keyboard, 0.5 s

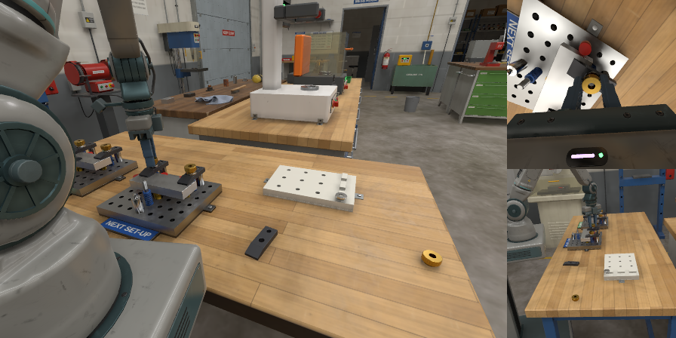R -273 249 583, 0 100 0, -22 0 97, 26. Base. Camera 342, -1 44 90, 100 3 0

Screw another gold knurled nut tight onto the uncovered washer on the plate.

> w1 e58 x26
